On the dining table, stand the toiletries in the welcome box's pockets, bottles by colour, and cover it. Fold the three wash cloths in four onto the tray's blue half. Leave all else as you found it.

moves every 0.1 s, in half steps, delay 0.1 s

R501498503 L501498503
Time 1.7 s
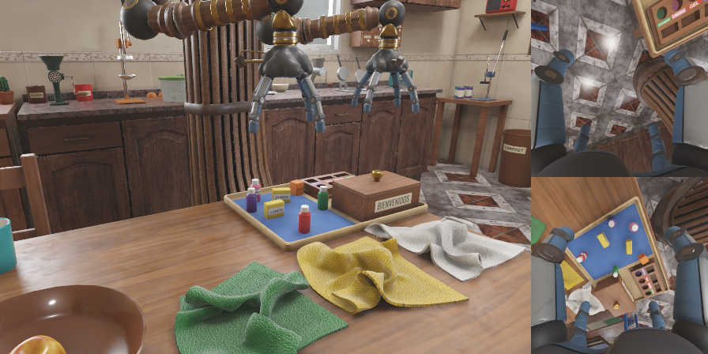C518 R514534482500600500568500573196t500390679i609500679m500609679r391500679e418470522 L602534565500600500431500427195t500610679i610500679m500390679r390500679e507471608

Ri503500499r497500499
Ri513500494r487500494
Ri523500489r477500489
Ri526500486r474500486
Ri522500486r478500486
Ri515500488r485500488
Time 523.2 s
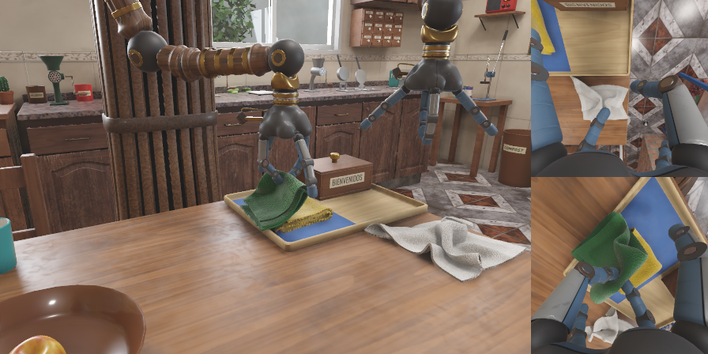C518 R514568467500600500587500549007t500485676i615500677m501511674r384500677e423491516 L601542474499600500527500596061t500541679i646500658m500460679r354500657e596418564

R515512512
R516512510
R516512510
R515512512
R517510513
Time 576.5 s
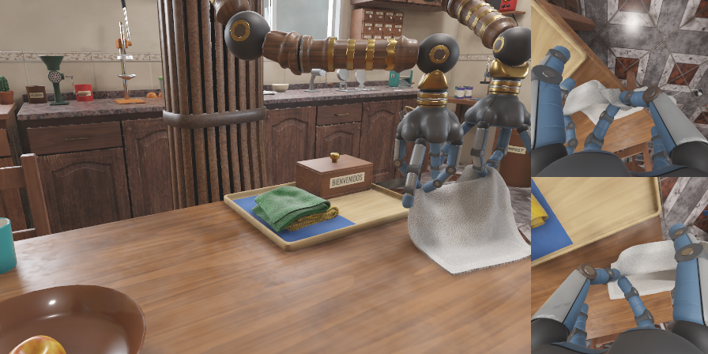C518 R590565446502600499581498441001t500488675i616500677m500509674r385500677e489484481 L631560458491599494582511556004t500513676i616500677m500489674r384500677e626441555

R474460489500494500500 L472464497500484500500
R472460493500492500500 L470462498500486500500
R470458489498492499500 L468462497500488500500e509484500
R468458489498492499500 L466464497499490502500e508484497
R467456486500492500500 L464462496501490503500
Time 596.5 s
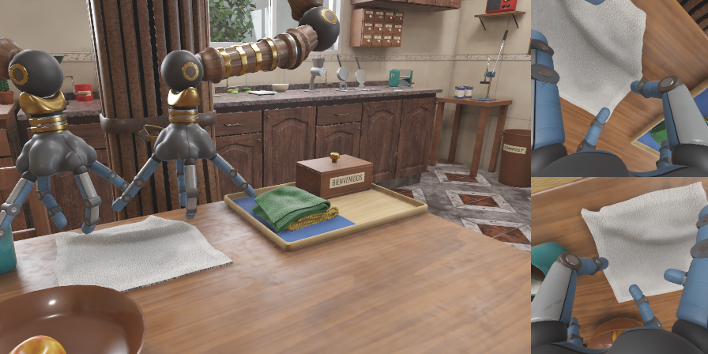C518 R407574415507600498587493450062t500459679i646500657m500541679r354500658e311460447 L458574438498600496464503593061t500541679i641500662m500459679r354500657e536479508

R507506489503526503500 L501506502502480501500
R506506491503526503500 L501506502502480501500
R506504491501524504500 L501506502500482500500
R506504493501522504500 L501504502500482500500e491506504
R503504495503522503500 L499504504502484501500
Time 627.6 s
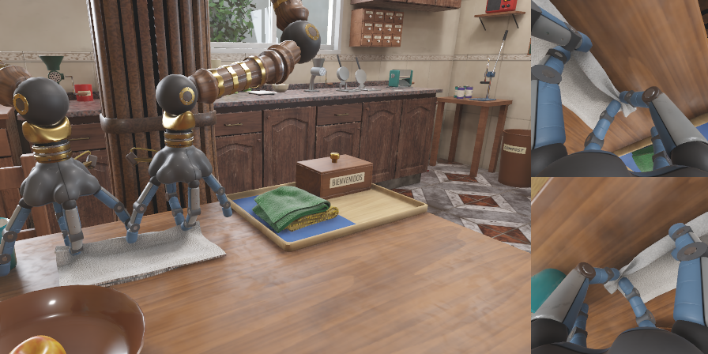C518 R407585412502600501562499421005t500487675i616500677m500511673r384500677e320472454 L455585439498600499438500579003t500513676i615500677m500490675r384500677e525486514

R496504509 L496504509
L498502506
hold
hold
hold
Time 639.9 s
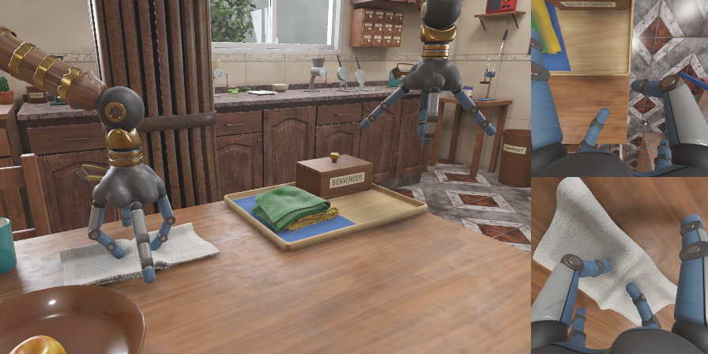C518 R435590419500600499588501547046t500467677i632500669m500532676r374500672e348461417 L600542475500600499527501596065t500543679i646500657m500458679r356500659e595419566

Ri513500490r482500487
Rt500501500i508500493m500499500r488500491
Rt500504498i497500502m500494498r501500500
Ri492500506r508500506
R498502501t500503499i492500506
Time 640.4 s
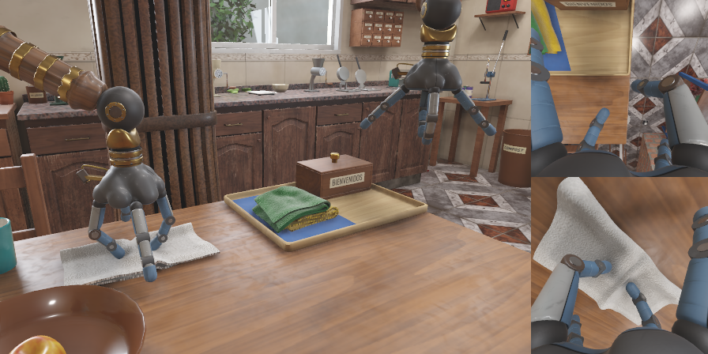C518 R435590419500600499588501547042t500468676i640500663m500530676r361500663e348461417 L600542474500600499527501596065t500543679i646500657m500458679r356500659e595419566

Ri492500505r508500505
R499502502t500501500i492500505m500498500r508500505
R499504502t500502500i492500505r508500505
Ri492500505r508500505
Ri492500505m500498500r508500505
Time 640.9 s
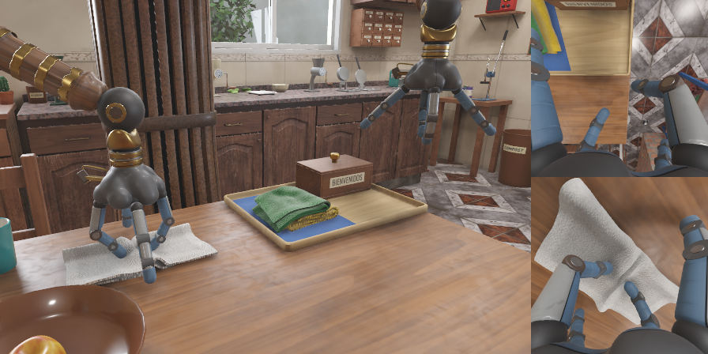C518 R435590419500600499588501547036t500470676i628500671m500526675r372500671e348462417 L600541474500600499527501596065t500543679i646500657m500458679r356500659e595419566

Rt500502500i491500504r509500504
Ri492500504r507500503
Ri494500503m500498500r505500502
Rr503500501
Rt500501500r502500501
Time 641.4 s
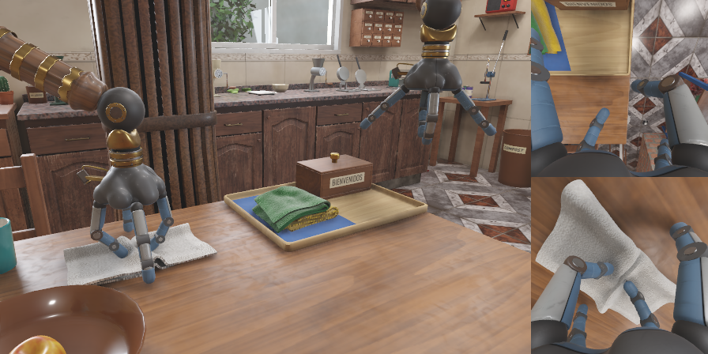C518 R435590419500600499588501547033t500472676i617500677m500524675r383500676e348462417 L600542474500600499527501596065t500543679i646500657m500458679r356500659e595419566

Rt500502500m500498500
hold
hold
Rt500502500m500498500
hold
R498504501
Rt500502500m500498499
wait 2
Rt500502499i501500500m500497499
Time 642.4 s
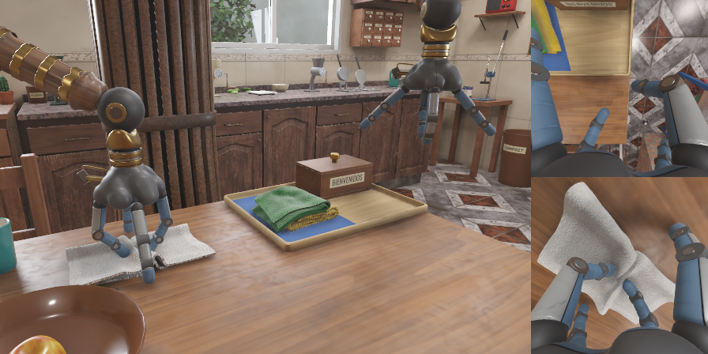C518 R435590419500600499588501547026t500476676i616500677m500521674r384500677e348462417 L600542474500600499527501596065t500543679i646500657m500458679r356500659e595419566

R498502501t500505498m500492497r499500500
Rt500505498m500492497
Rt500505498i499500500m500493497
Rt500504499m500495498r501500500
R499502502m500495498
hold
R498502501t500504499m500495498
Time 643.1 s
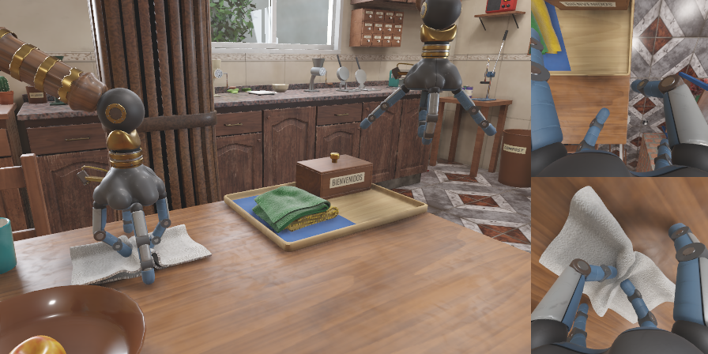C518 R435590419500600499588501547015t500480674i615500677m500515673r385500677e348462417 L600541474500600499527501596065t500543679i646500657m500458679r356500659e595419566

R498504501
Rm500495498
R499502502t500504499m500494498
hold
hold
Rt500505498m499493497
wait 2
Rt500505498
Rm500493496
R498500501
R498496501t500506497
R499490502m500492496
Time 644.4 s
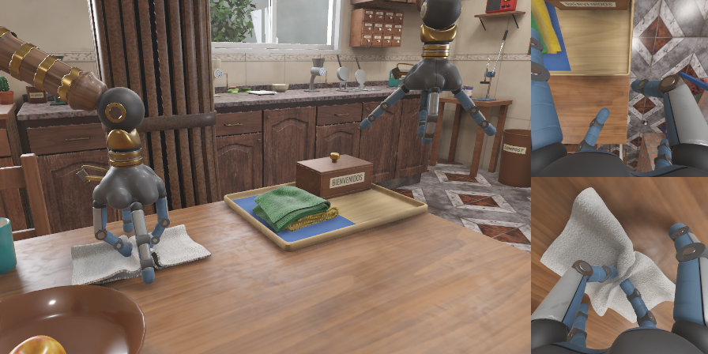C518 R435590419500600499588501547012t500482675i615500677m500514674r385500677e348462417 L600542474500600499527501596065t500543679i646500657m500458679r356500659e595419566

R498482501
R498474501
R498470501
R498468501
R498468501
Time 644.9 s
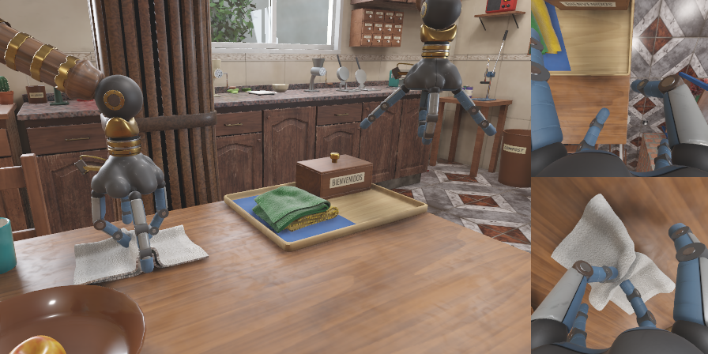C518 R435584419500600499588500547011t500483675i615500677m500513674r385500677e346459416 L600541474500600499527501596065t500543679i646500657m500458679r356500659e595419566

R498470499
R499470502
R499468504
R499468504
R501466502
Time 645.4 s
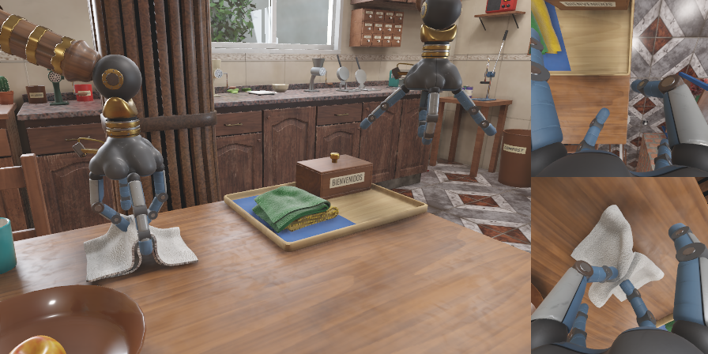C518 R435575420500600499588500547011t500483675i615500677m500513674r385500677e344455414 L600542474500600499527501596065t500543679i646500657m500458679r356500659e595419566

R503464503
R505460505502498499500
R504458507
R504458507500498500500
R508458510
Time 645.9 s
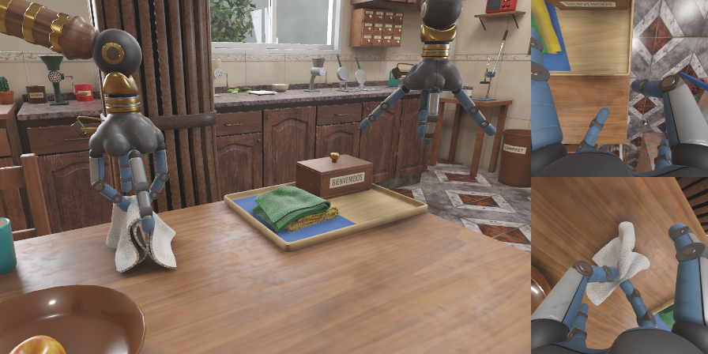C518 R437564421500600500588500548011t500483675i615500677m500513674r385500677e342451411 L600542474500600499527501596065t500543679i646500657m500458679r356500659e595419566

R512460511
R513460512
R519462515502498501500
R526464519
R533470525
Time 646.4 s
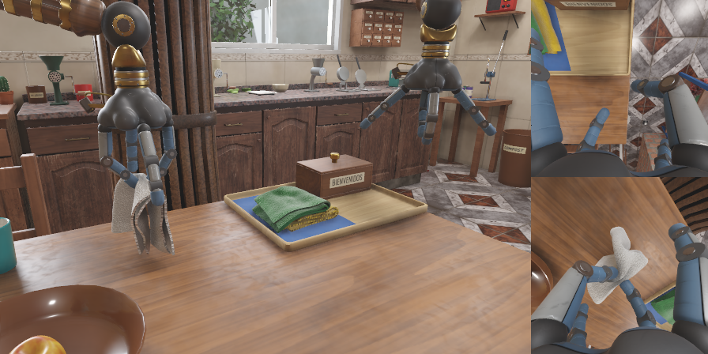C518 R442553424500600500587500549011t500483675i615500677m500513674r385500677e343448409 L600541474500600499527501596065t500543679i646500657m500458679r356500659e595419566

R538474527
R542476530
R542480530
R544482530
R544482530
